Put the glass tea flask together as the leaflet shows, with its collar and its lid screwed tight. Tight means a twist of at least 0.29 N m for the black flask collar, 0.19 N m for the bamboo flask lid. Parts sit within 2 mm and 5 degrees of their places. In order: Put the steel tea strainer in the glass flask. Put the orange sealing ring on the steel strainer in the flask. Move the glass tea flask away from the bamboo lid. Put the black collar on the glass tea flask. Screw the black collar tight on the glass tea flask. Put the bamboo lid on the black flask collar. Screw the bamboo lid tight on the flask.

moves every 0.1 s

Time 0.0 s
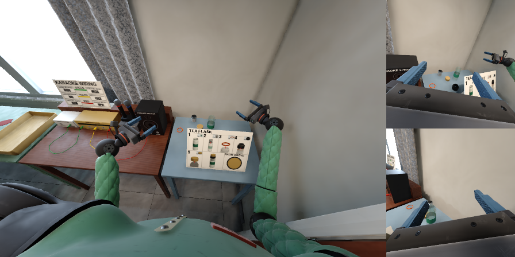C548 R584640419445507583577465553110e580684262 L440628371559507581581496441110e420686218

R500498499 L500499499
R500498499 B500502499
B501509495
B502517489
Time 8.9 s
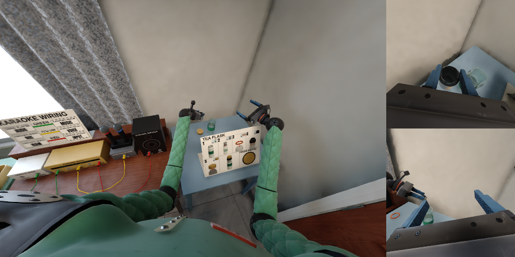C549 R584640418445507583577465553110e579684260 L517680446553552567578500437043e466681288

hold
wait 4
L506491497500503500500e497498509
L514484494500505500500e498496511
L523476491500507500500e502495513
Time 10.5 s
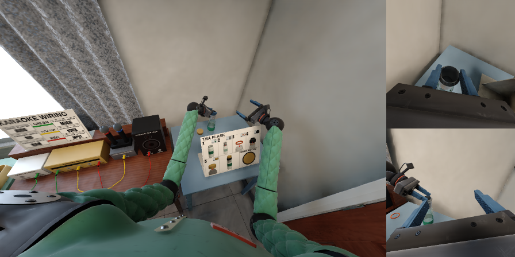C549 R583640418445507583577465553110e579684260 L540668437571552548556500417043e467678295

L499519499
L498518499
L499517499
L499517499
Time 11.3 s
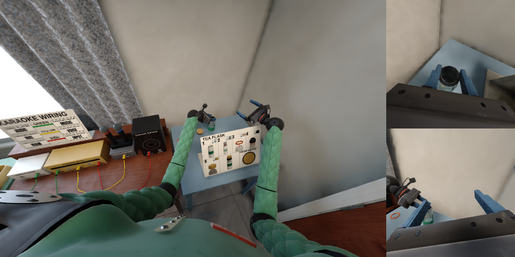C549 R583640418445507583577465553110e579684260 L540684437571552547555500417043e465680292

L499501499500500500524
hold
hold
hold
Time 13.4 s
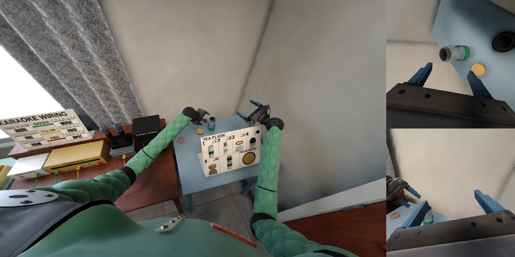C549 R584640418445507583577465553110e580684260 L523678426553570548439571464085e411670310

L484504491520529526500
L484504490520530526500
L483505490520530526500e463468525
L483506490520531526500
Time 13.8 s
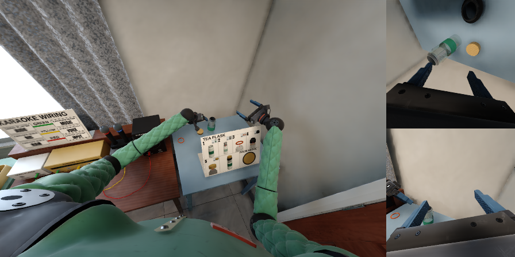C549 R584639418445507583577465553110e580684260 L516681423545575549411543517085e393657319

L483507491519530526500
L483508491519531527500
L484508491519531526500
L483508491519530526500
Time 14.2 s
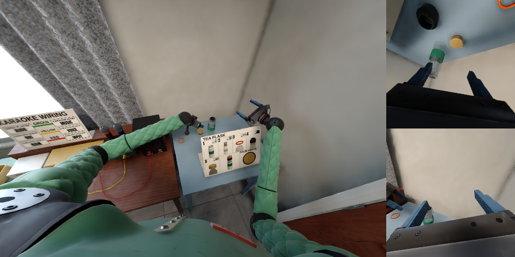C549 R584639418445507583577465553110e580684260 L510685419539577551419502559085e380644325

L482510491518529527500
L482510492519529528500
L483511492519528528500e487475513
L482513492518528530500
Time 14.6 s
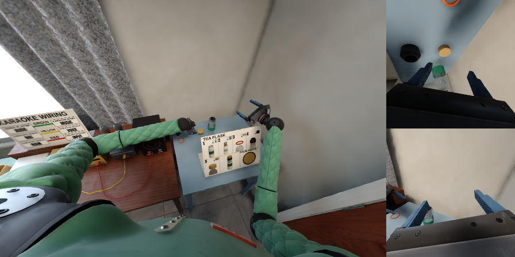C549 R584639418445507583577465553110e580684260 L501691416530575559466451580085e372634330

L481513493517527531500
L481513492517525532500
L482513493516524533500
L481515493515523535500
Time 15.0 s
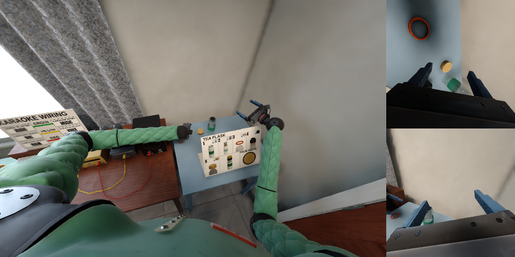C549 R584639418445507583577465553110e580684260 L492697414518571568526430566085e368626333

L480516494514522536500e505487513
L480517494512520537500e509489515
L480518495511518538500e513492516
L481520495509516539500e517495517
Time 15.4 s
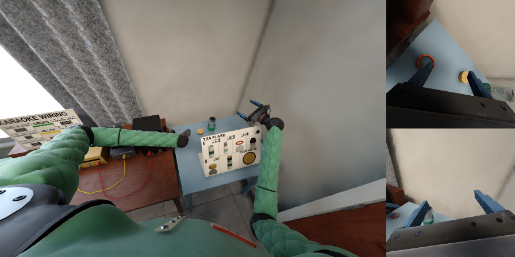C549 R584639418445507583577465553110e580684260 L483705411501563578577450539085e370621338

L482520496507514539500e520496517
L485520497504511534500
L488518499502508528500
L492515500500506520500
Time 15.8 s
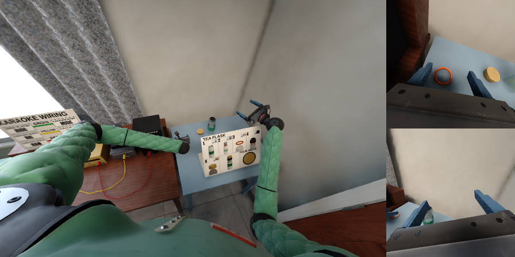C549 R584640418445507583577465553110e580684260 L477714411487556582596488524085e377620344

L496512500499504512500
L498507500500502506500
L499502499500500503500
hold
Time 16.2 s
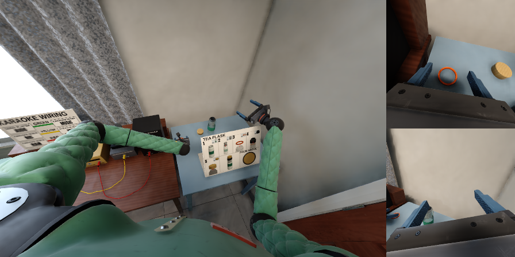C549 R584639418445507583577465553110e580684260 L475718411483554582598500520085e380620345

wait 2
L501499499
hold
L502499499
hold
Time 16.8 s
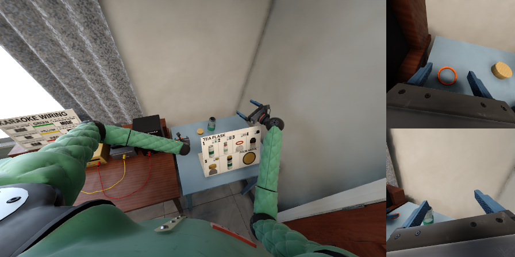C549 R584639418445507583577465553110e580684260 L476718411483555582598500521085e380621345

hold
L501498499
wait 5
L499505500
L498512502500501500500
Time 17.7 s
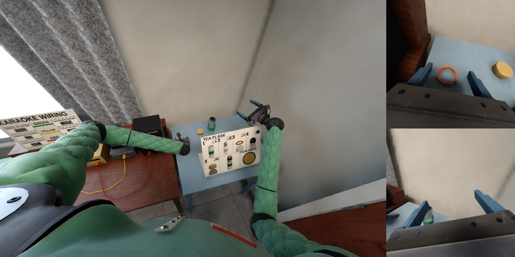C549 R584639418445507583577465553110e580684260 L476720412483555582598500520085e381621345

L497515503
L498513502
L499510502
L500506501500500501462
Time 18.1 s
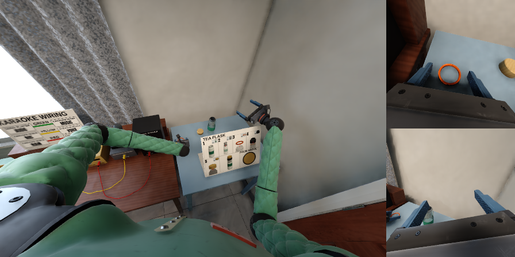C549 R584639418445507583577465553110e580684260 L475726413484555582598500520085e382624344

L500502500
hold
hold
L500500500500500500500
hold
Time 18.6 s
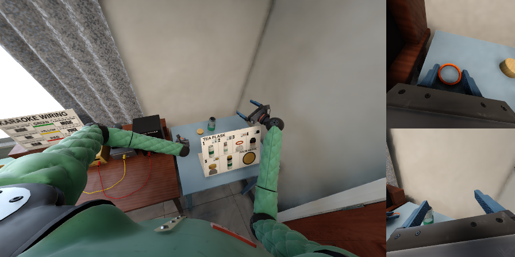C549 R584640418445507583577465553110e580684260 L475726414483554582598500520054e383624345

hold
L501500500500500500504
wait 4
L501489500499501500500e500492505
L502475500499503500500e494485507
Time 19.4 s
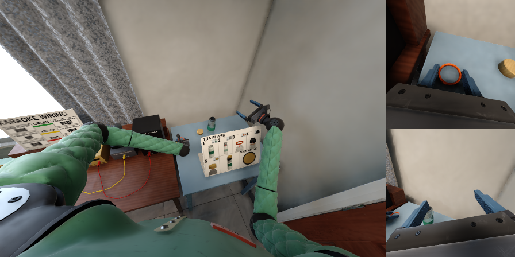C549 R584640418445507583577465553110e580684260 L475723414484555582598500519054e382623345

L506458502500507500500e487476507
L512448503500511500500e485471508
L523444508500515500500e489467511
L533448512500518500500e496469514
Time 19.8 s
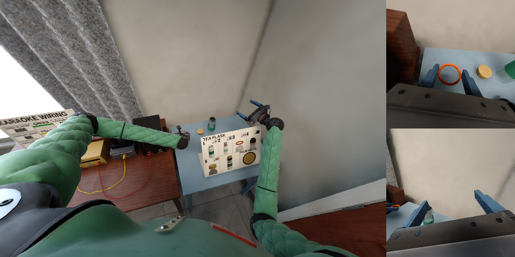C549 R584639418445507583577465553110e580684260 L482702416499555583600500501054e376611348

L545455517500520500500e507473518
L552463520500520500500e517477521
L556471520500518500500e526482522
L557475519500516499500e532486522
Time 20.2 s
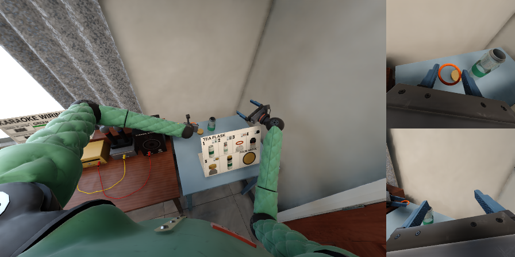C549 R584640418445507583577465553110e580684260 L501689424520555581597500476054e381600356

L558476519500513499500
L557476518500510500500
L555478516500507500500
L551481515500505500500
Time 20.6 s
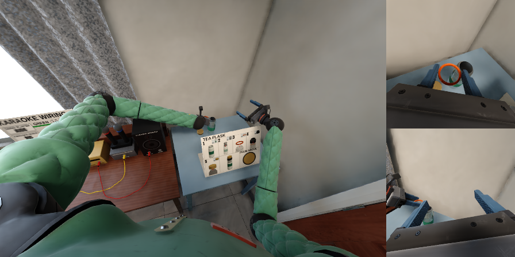C549 R584640418445507583577465553110e580684260 L525680432532555577592500461054e396595365

L542488512501503500500
L533495509501502500500
L519503504500502500500e524503506
L509506501
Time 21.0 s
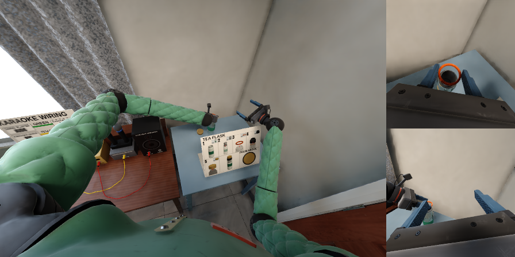C549 R584640417445507583577465553110e579684259 L540678437536555576590500457054e408594369

L502505499
L500501499
hold
L500499499
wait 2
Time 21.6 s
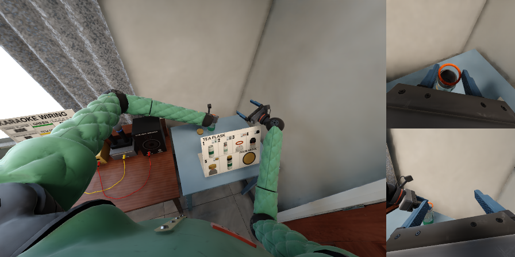C549 R584640417445507583577465553110e579684259 L540679437536555576590500457054e409595369

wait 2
L499498499
hold
L499498498
hold
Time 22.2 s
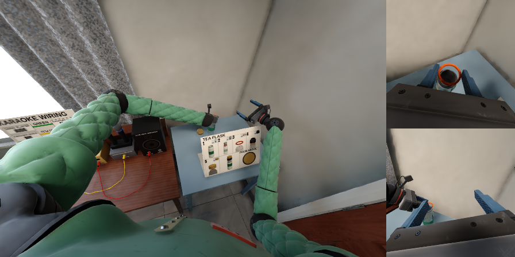C549 R584639417445507583577465553110e579684259 L540679437536555576590500457054e409595369

hold
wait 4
L499502499
L499505499
L499507498
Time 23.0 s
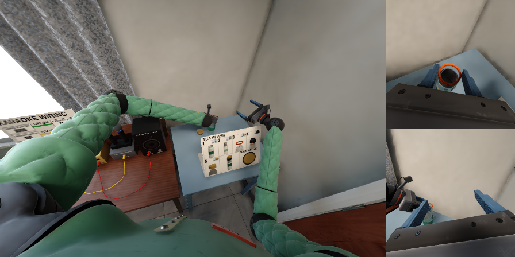C549 R584640417445507583577465553110e579684259 L540680437536555576590500457054e409596369

L500506498
L500506499
L500505499
L500504498
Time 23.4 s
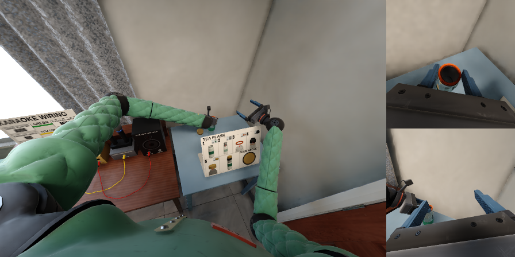C549 R584640417445507583577465553110e579684259 L540684437536555576590500457054e409598368

L500503498
L500502499
L500500499500500500523
hold
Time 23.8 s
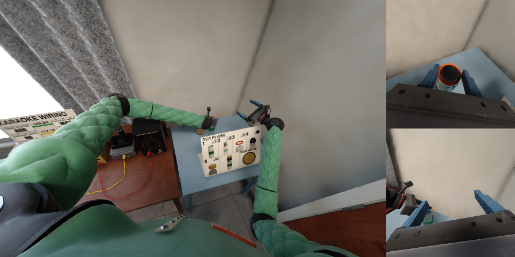C549 R584639417445507583577465553110e579684260 L540685437536555576590500457060e410599368

hold
hold
hold
hold
L497487495501500500523
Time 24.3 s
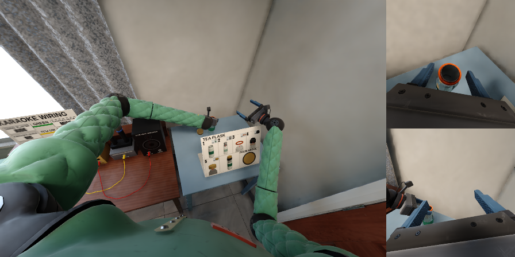C549 R584640417445507583577465553110e579684259 L540685436536555576590500457077e410599368

L495478490501501500500
L491485485499504500500
L487499483498507500500
L487508483499510500500
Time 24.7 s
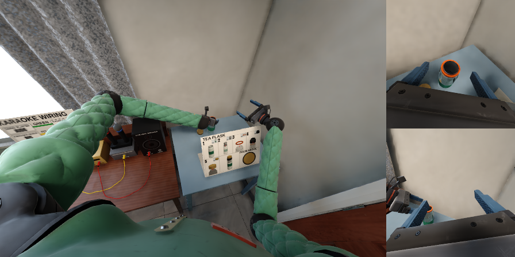C549 R584639417445507583577465553110e579684260 L536681431540556573588500452100e403595367

L489512485500510500500
L497512494500507500500
L503511502500504500500
L505506503
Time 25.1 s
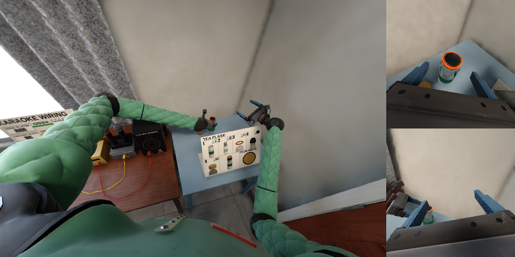C549 R584640418445507583577465553110e580684260 L535687429547556568582500443100e400597366

L502502501
hold
hold
hold
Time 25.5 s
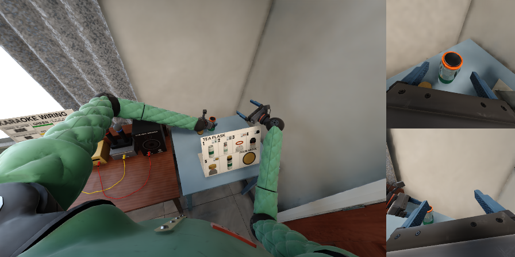C549 R584639417445507583577465553110e580684260 L535687429547556568582500443100e400597366

hold
hold
hold
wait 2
L503504503
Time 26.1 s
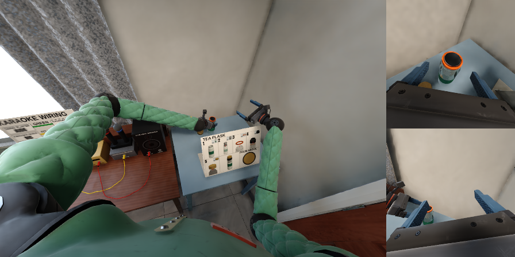C549 R584639418445507583577465553110e580684260 L535687429547556568582500443100e400597365

L507510507500500501500
L510515510
L511517512
L509516512
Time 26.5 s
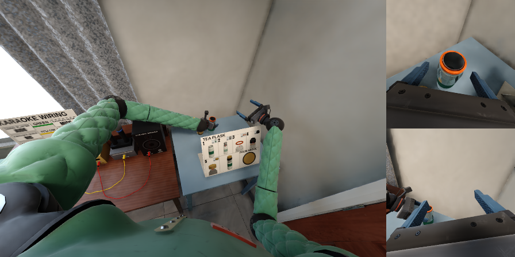C549 R584640418445507583577465553110e579684260 L539695435547556568582500443100e406601366

L508511509
L504508505
L503505503500500500460
L502502501500500500460
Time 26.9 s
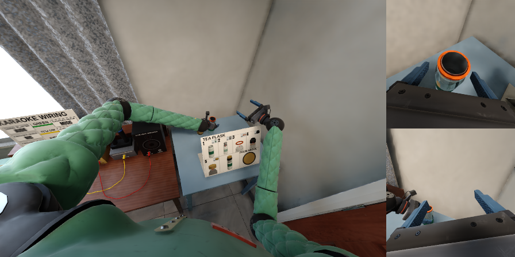C549 R584639417445507583577465553110e579684259 L541698437547556568582500443100e410604366

L500500500500500500460
L499499499500500500460
L499498499500500500479
hold
hold
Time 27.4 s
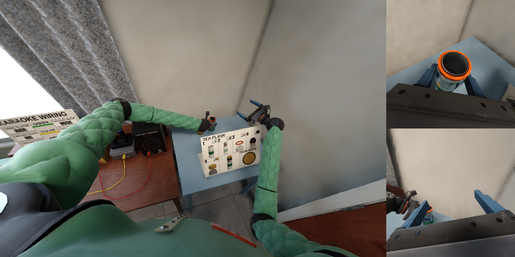C549 R584640417445507583577465553110e579684259 L541699437547556568582500443063e411604366

hold
L499487499500499500500
L494476499501497500500e499486505
L480469500501492500500
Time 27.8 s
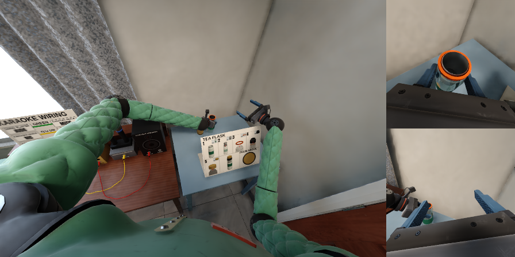C549 R584640417445507583577465553110e579684259 L539693437544556570584501446063e409601367

L464471497500488500500
L449476492500485499500
L438484486501483499500
L435494480501483500500
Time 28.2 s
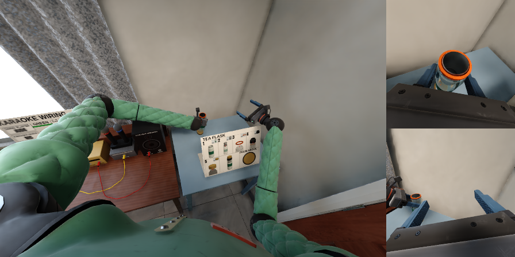C549 R584639417445507583577465553110e579684259 L516685433528556578594500467063e393597363

L438501477500483500500e466508482
L442507475500483500500e470509482
L446512473500484500500e475512482
L457514477501486500500e483514485
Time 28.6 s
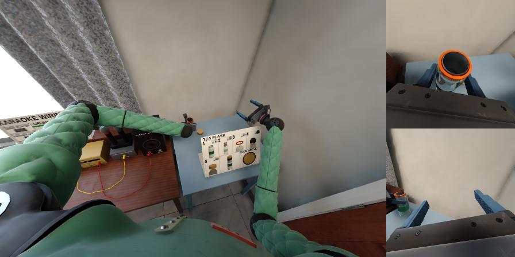C549 R584639418445507583577465553110e580684260 L492689423508556582599500490063e379600355

L467516482501488500500e492515489
L481515489500492500500e500513494
L491512493500495500500e505510498
L497506497500497500500
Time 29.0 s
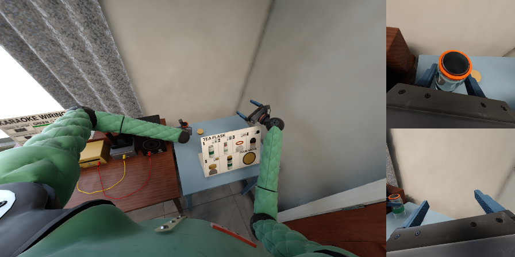C549 R584640418445507583577465553110e580684260 L485695419500556583600500500063e376605351

hold
L500499498
hold
hold
hold
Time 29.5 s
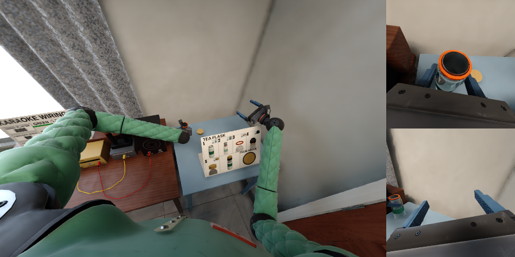C549 R584640418445507583577465553110e580684260 L484696419499556583600500501063e376605351

hold
hold
L502497499
L503497499
hold
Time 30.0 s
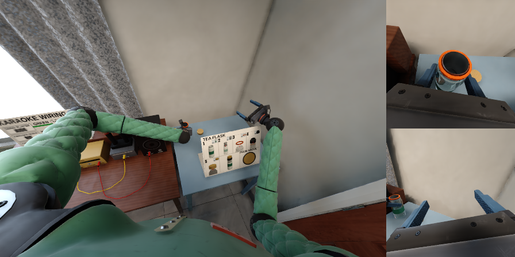C549 R584640418445507583577465553110e580684260 L485696419499556583600500501063e376605351

hold
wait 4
L500502498
L500505498501500500500
L501506499
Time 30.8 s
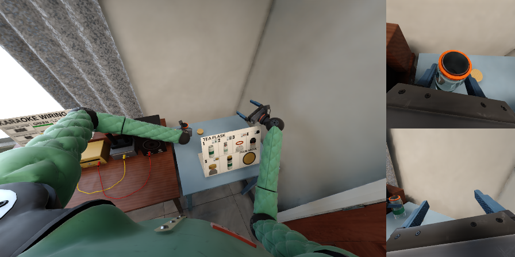C549 R584640418445507583577465553110e580684260 L485698419499556583600500501063e377606351

L501504499
hold
L501499499500500500529
hold
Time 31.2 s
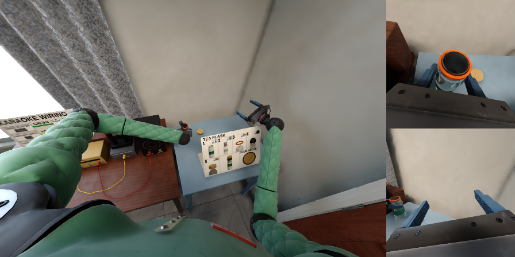C549 R584640418445507583577465553110e580684260 L485699419499556583600500501075e377607351

hold
hold
hold
hold
L501492487500499501503
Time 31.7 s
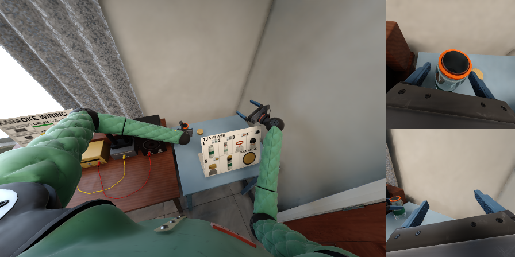C549 R584640418445507583577465553110e580684260 L485699419499556583600500501092e377607351

R498498498501500499490 L501486476
R487497497503501493500 L501484472499499499500
R472497497506503485500 L499483476496498497500
R455497498509504476500 L497477485492496495500
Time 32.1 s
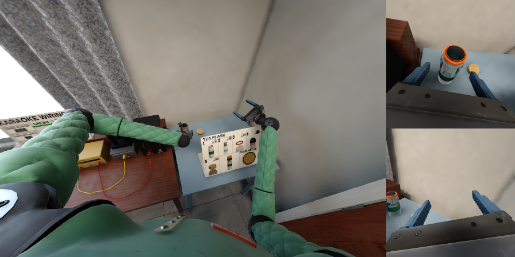C549 R575639417449510585571450549100e578685258 L484692409498559580600498504095e373606349

R443498499511504470500 L496470497489493492500e490482502
R438499500510502468500 L493461510487491491500e489474504
R437501500509501468500 L492453520486491491500e489469505
R439503501508499468500 L492449526486491492500
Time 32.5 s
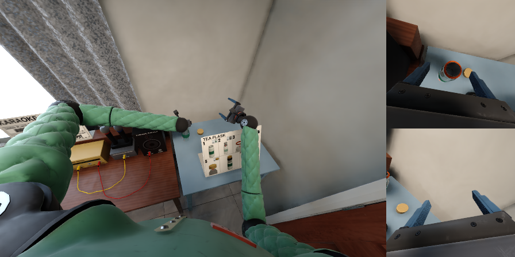C549 R549640418459519589539416537100e571686256 L482675414498574567597487518095e368595350

R438507501506498468500 L494448528487491493500
R439509501505497468500 L497450530487491494500
R437513500505496467500 L500453531487490494500
R439518498504496467500 L505461527488490494500
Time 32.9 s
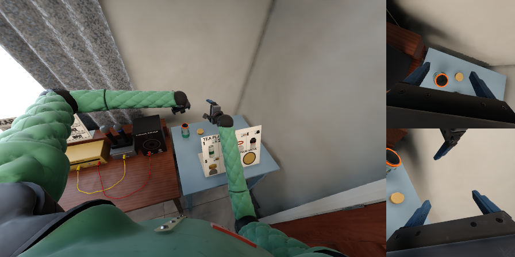C549 R521645419467531589493405530100e563686259 L481655428497586552592482535095e367584353

R443524496503496468500e488497511 L509471520489490494500
R446530492503495468500 L511481513491492496500
R451536488503495467500 L512490506493495497500
R458541484503496468500 L507495501497497499500
